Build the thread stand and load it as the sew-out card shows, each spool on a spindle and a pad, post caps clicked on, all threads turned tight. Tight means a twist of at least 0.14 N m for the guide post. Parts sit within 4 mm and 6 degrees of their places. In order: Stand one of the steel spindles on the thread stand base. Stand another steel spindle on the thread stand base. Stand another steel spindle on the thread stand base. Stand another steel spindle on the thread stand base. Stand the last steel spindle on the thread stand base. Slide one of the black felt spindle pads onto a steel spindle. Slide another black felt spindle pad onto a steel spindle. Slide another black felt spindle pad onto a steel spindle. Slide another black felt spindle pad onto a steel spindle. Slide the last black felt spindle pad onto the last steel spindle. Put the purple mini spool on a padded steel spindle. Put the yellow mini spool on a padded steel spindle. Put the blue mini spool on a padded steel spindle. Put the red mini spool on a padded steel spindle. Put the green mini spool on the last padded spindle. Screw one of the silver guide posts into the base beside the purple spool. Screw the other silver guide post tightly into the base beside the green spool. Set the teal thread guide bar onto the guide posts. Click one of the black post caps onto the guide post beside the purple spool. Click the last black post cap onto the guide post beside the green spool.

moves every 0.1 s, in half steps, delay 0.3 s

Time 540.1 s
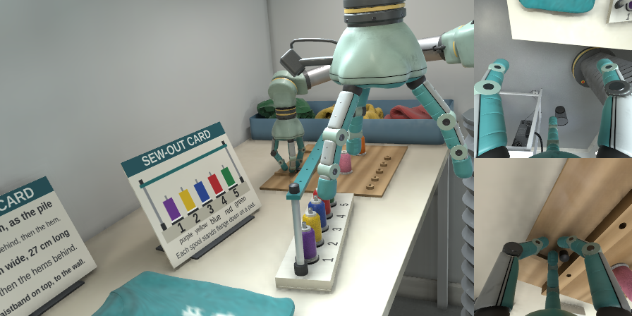C517 R522621611500600500591500458018t500483647i515509647m485508647e592547609 L531546384500600500487500599142t500582647i571459647m429459647e596505362

Rt500495500i505503500m496503500
hold
Ri504502500
Rt500498500m498501500
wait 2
R505496497
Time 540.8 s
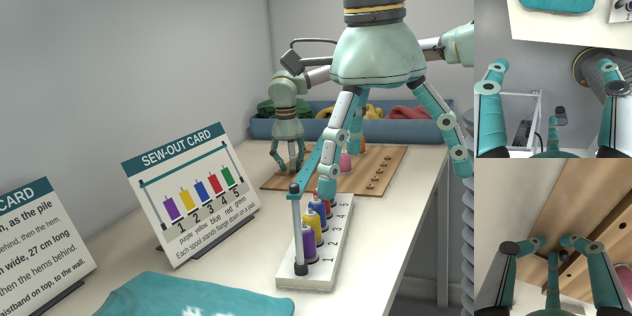C517 R522621611500600500591500458028t500478647i519511647m481511647e592547609 L531546384500600500487500599142t500582647i571459647m429459647e596505362

R507496491
R511496483
R515496480
R515496480
R514496484
R512496488
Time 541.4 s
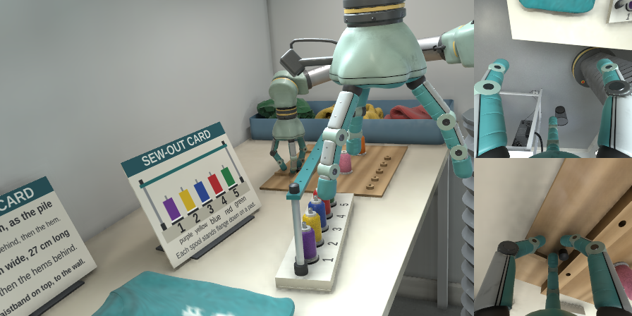C517 R523620611500600500591500458029t500477647i519511647m481511647e593547610 L531546384500600500487500599142t500582647i571459647m429459647e596505362

hold
hold
hold
Rt500505500i496498500m503498500
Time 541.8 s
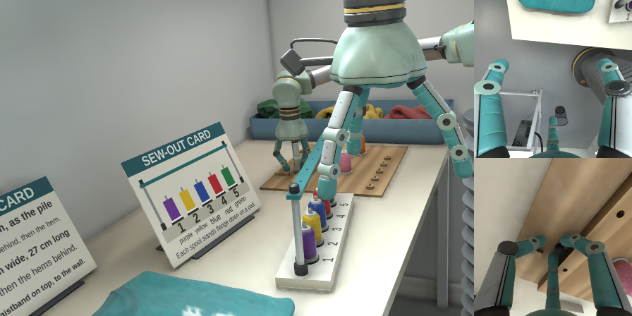C517 R525620608500600500591500458029t500477647i519511647m481511647e594546611 L531546384500600500487500599142t500582647i571459647m429459647e596505362

Rt500506500i495497500m504498500
Rm504498500
Rt500502499i498499499m502499499
Rt500505498i494497497m506497497
Rt500506497i491495496m508495496
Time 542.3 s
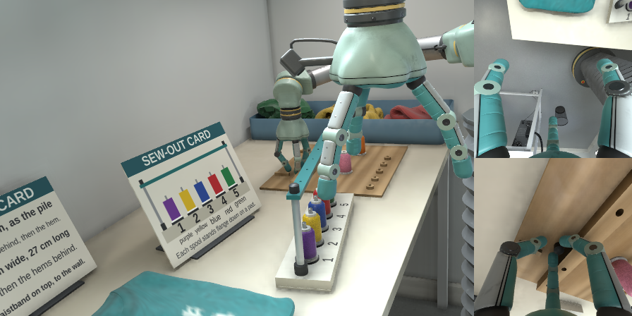C517 R525620607500600500591500458023t500481647i517510647m483510647e595546611 L531546384500600500487500599142t500582647i571459647m429459647e596505362

R504498499
hold
hold
R500496500i493499497
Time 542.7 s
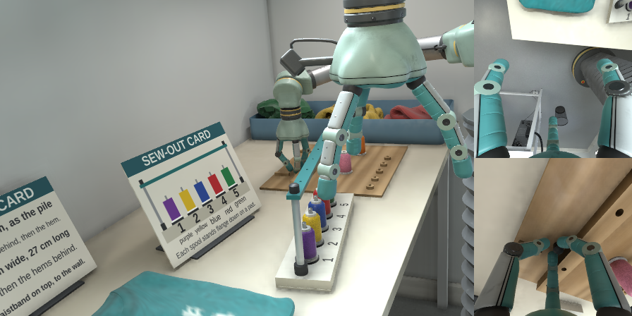C517 R525620607500600500591500458015t500487645i514507646m485507646e595546611 L531546384500600500487500599142t500582647i571459647m429459647e596505362

R497496504
R493496509
R490496513
R488496514
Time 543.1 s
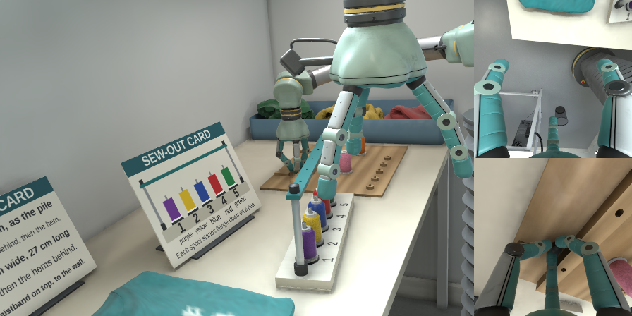C517 R525621608500600500591500458012t500489644i514505646m485506645e595546611 L531546384500600500487500599142t500582647i571459647m429459647e596505362

R490496513
R495496509
hold
hold
